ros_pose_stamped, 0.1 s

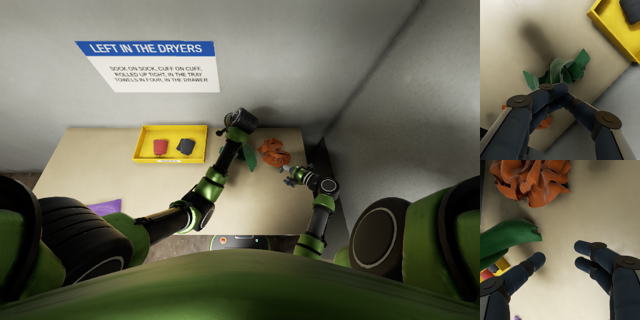R 418 -220 980, 35 33 -88, -64 -60 -48, 36, tips 0 -27 145, 12 26 147, -12 26 147. L 566 32 1091, 8 5 -100, 84 54 10, 0, tips 0 4 145, 12 1 146, -12 -5 148. Base. Head 0 63. Camera 96 -1 1784, 45 0 -89, 0 -100 0
right_pose: {position: {x: 0.4179, y: -0.2204, z: 0.9802}, orientation: {x: -0.888, y: 0.387, z: -0.098, w: 0.227}}
right_gripper: {position: 0.0356}
right_thumb: {thumb_x: 0.0000, thumb_y: -0.0269, thumb_z: 0.1450}
right_index: {index_x: 0.0115, index_y: 0.0259, index_z: 0.1465}
right_middle: {middle_x: -0.0115, middle_y: 0.0258, middle_z: 0.1466}
left_pose: {position: {x: 0.5661, y: 0.0321, z: 1.0906}, orientation: {x: 0.478, y: 0.877, z: 0.040, w: 0.026}}
left_gripper: {position: 0.0000}
left_thumb: {thumb_x: 0.0000, thumb_y: 0.0045, thumb_z: 0.1452}
left_index: {index_x: 0.0115, index_y: 0.0014, index_z: 0.1456}
left_middle: {middle_x: -0.0115, middle_y: -0.0046, middle_z: 0.1482}
base: {forward: 0.0000, left: 0.0000, turn_left: 0.000}
head: {pan: 0.000, tilt: 1.100}

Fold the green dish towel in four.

right_pose: {position: {x: 0.4179, y: -0.2203, z: 0.9802}, orientation: {x: -0.888, y: 0.387, z: -0.098, w: 0.227}}
right_gripper: {position: 0.0355}
right_thumb: {thumb_x: 0.0000, thumb_y: -0.0272, thumb_z: 0.1451}
right_index: {index_x: 0.0115, index_y: 0.0258, index_z: 0.1460}
right_middle: {middle_x: -0.0115, middle_y: 0.0262, middle_z: 0.1473}
left_pose: {position: {x: 0.5661, y: 0.0329, z: 1.1256}, orientation: {x: 0.489, y: 0.866, z: 0.087, w: 0.050}}
left_thumb: {thumb_x: 0.0000, thumb_y: -0.0186, thumb_z: 0.1316}
left_index: {index_x: 0.0115, index_y: 0.0169, index_z: 0.1365}
left_middle: {middle_x: -0.0115, middle_y: 0.0178, middle_z: 0.1364}
base: {forward: -0.0001, left: 0.0000, turn_left: 0.000}
head: {pan: 0.001, tilt: 1.099}
